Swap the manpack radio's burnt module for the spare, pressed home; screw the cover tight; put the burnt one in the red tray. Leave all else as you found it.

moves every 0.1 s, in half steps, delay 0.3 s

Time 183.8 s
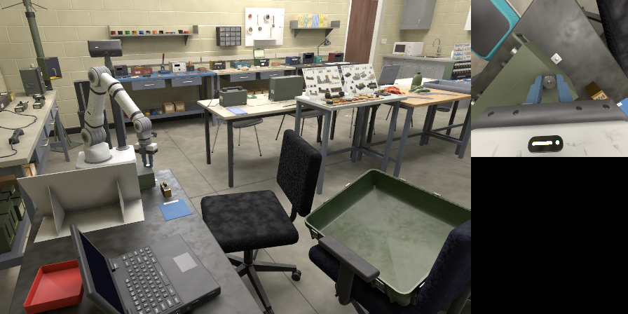C523 R381666613500600500595500468025e318552654

R500500500499608503500
R500500500499608503500
R500500500500602500500
R500500500500580500500
R500500500500554500500
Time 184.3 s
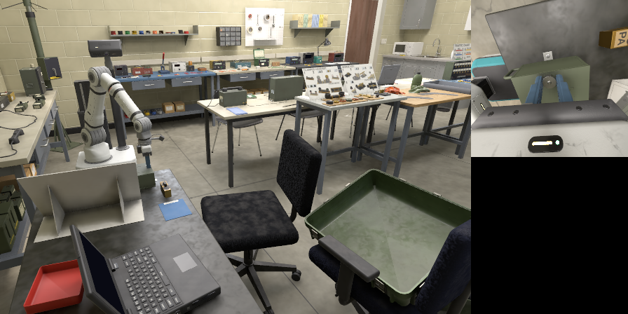C523 R381666613500600500527500404025e318552654

R500500500500528500500
hold
hold
R500500500500500500514
R500500500500500500507
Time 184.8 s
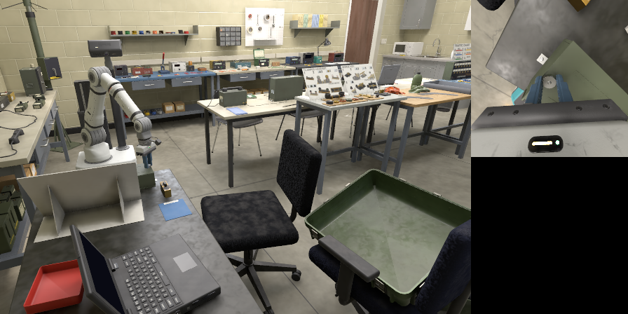C523 R381666613500600500465500406025e318552654

hold
hold
hold
hold
R500498500500496500500
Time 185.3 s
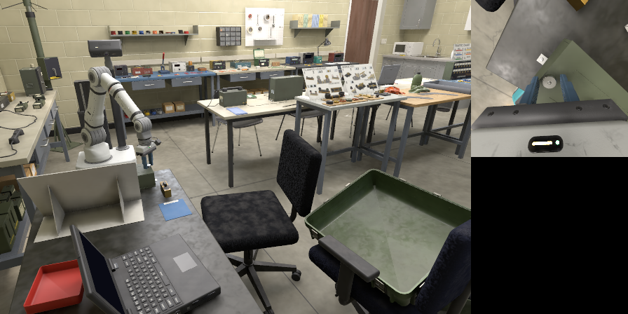C523 R381666613500600500465500406036e318552654

R500498500500482500500
R500500500500464500500
R500500500500434500500
R500500500500410500500
R500500500500396500500
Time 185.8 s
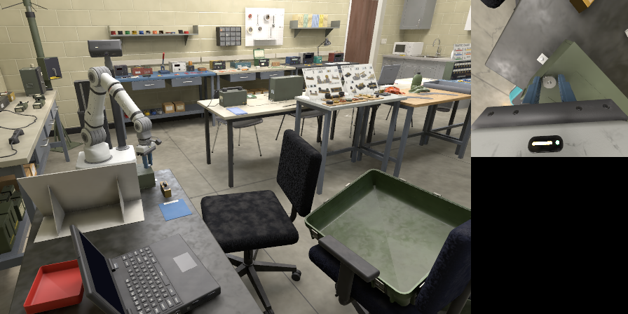C523 R381666613500600500473500404032e318552654

R500500500502394499500
R500500500502394499500
R500500500502394499500
R500500500500392500500
R500500500499392498500
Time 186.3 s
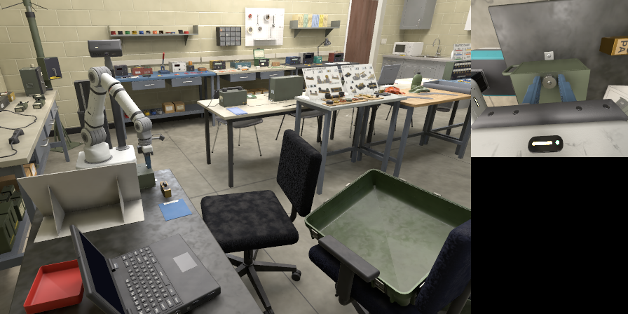C523 R381666613500600500554500416032e318552654

R498498501501392497500
R498498501502394499500
R500500500500394500500
R500500500500394500500
R500500500500392500500
